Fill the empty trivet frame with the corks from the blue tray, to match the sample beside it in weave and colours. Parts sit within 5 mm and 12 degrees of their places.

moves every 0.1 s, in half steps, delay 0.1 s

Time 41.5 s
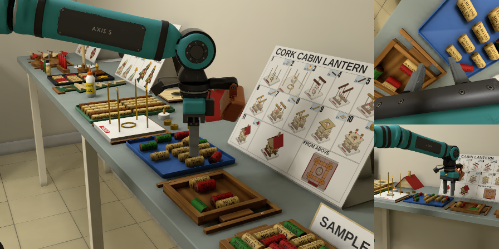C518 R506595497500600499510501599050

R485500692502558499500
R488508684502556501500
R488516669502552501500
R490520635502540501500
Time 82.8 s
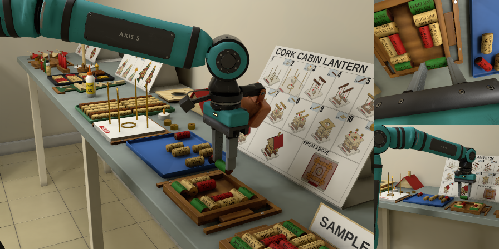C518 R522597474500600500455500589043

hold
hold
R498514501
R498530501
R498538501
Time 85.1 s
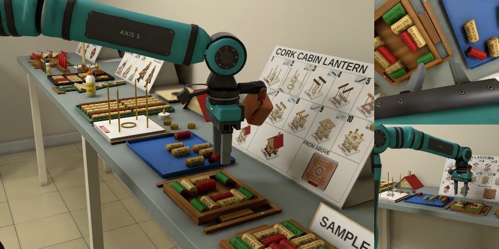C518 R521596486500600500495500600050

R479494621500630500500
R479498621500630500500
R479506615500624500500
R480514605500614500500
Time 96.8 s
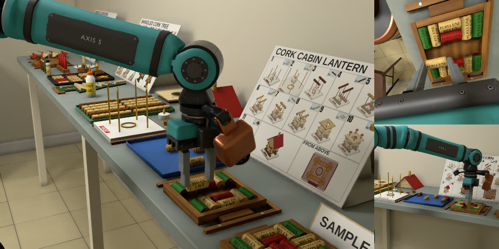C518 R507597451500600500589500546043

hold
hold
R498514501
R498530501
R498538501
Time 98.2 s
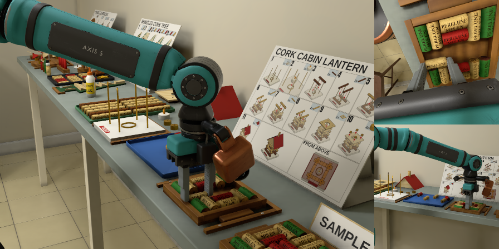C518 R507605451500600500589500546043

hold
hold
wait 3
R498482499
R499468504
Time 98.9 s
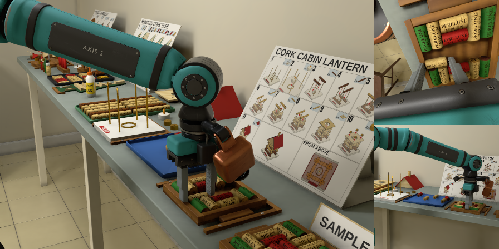C518 R507604451500600500589500546050

R501454519
R502450544
R504456587
R504466626
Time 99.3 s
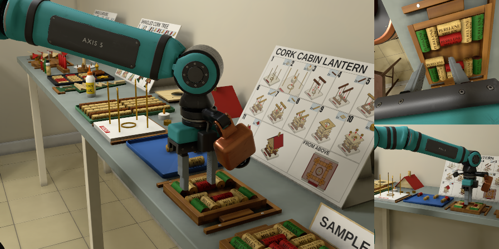C518 R507598456500600500589500546050

R507478654
R509488667
R507494673
R507498675
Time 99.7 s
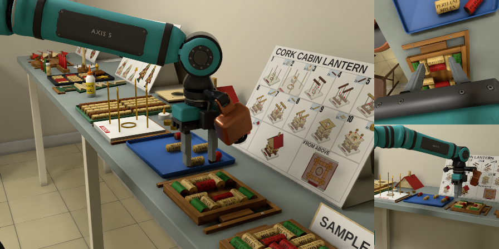C518 R509595480500600499589501546050

R507498675
R507500673
R507508667
R507516652
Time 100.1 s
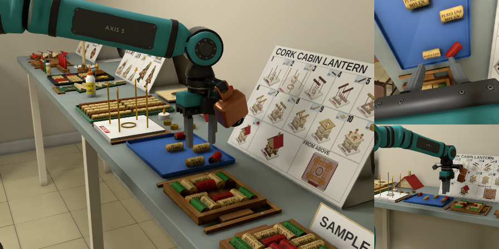C518 R511596507500600499589501546050

R506518623502498499500
R503518588
R501512552
hold
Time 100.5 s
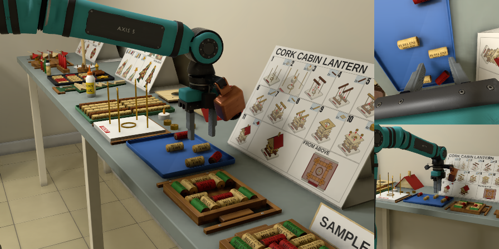C518 R512599523500600500589500546050

hold
hold
hold
hold
R498514501
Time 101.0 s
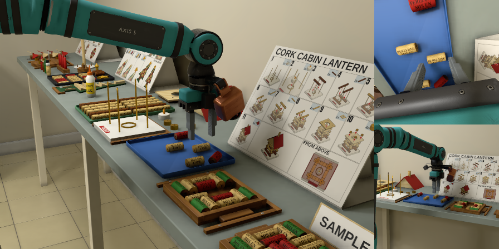C518 R512599524500600500589500546050

R498528501
R498536501
R498530499
R498520499
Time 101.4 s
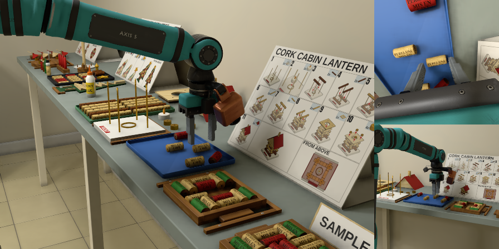C518 R512604524500600500589500546050

hold
hold
hold
R498498499500502500490
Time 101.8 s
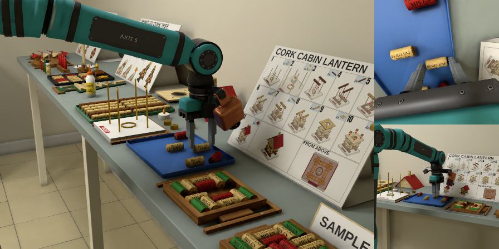C518 R512605524500600500589500546050

hold
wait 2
R500498500500500500497
hold
hold
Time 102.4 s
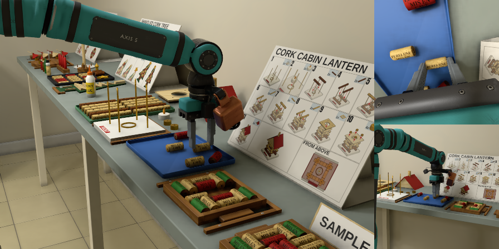C518 R512605524500600500589500546043

R498498501
hold
hold
hold
R496474501
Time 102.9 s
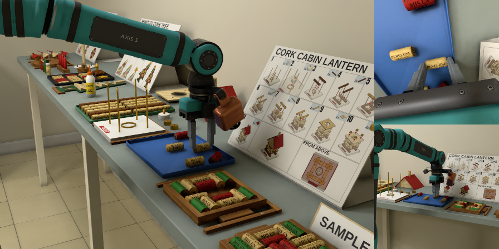C518 R512605524500600500589500546043

R494452498
R492436483
R493436460
R490450420
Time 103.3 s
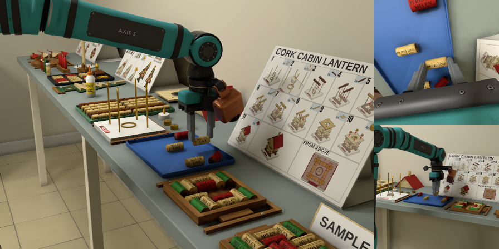C518 R511598522500600500589500546043

R487464381
R484480356
R482490342
R480496340
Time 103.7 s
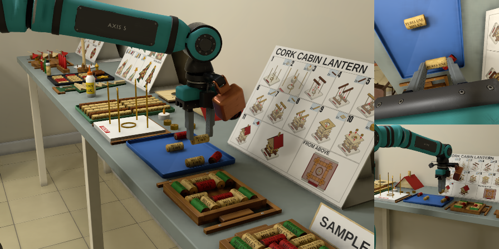C518 R509594503500600501589499546043

R479498337
R479498337
R479498337
R481508344
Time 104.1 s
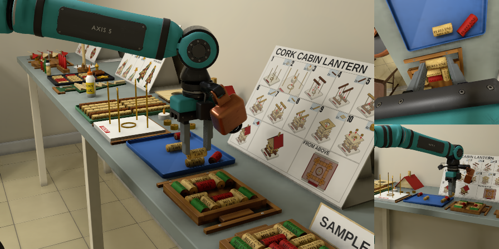C518 R507594479500600501589499546043

R484516358
R485520387
R489520417
R491512452
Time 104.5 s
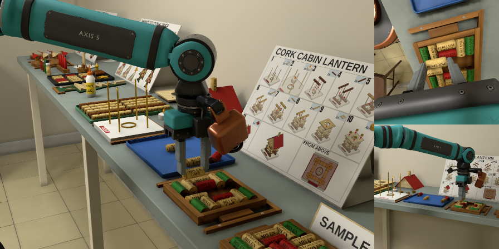C518 R505596459500600501589499546043

hold
hold
hold
R498498499
hold
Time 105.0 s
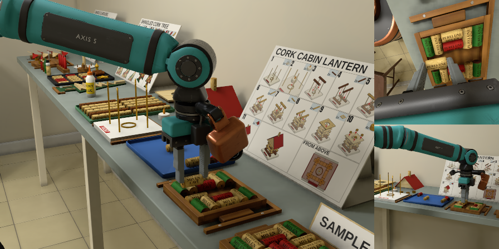C518 R504597456500600500589500546043

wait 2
R498516501
R498532501
R498538501
R496534499
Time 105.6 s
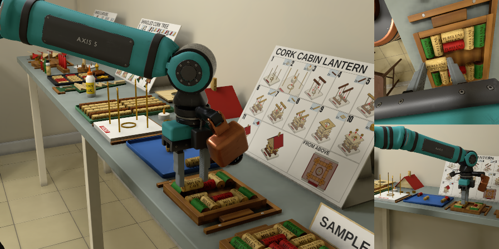C518 R504601456500600500589500546043

R496524499
R496516499
hold
R498500501498500499510
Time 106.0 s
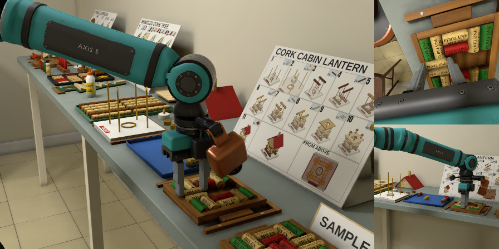C518 R504604456500600500589500546043

R498498501498500499507
R498498501
hold
hold
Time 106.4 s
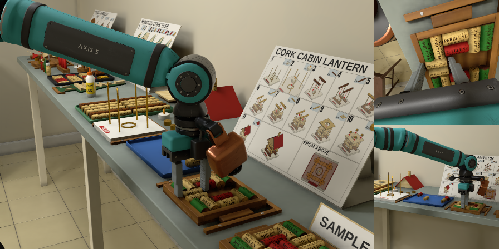C518 R504605456500600500589500546050

hold
R498482501
R499468504
R496454520
R492450541
R486458583
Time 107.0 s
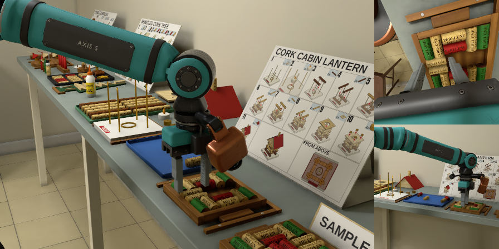C518 R504600457500600500589500546050

R480468619
R475478647
R474488659
R473494663
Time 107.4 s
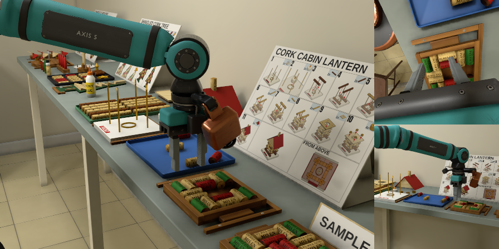C518 R502596475500600499589500546050

R472498665
R472498667
R472500665
R475508657
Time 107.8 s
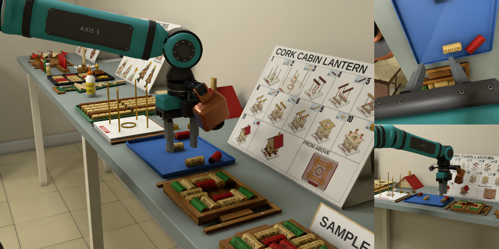C518 R498595503500600499589500546050

R476516645
R481520615
R484518583
R490512549
